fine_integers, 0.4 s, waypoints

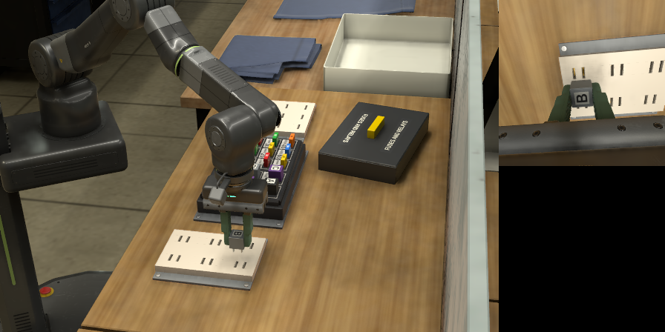R 280 -674 74, 0 -1 -100, -85 52 0, 27. Base. Camera -73 -1904 963, 26 83 -50, 95 -32 -4
27982,-67360,7405,15375,-27368,71,2668,0,0,0

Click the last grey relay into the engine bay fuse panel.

29413,-59456,10282,15368,-27375,11,0,-2,1,0
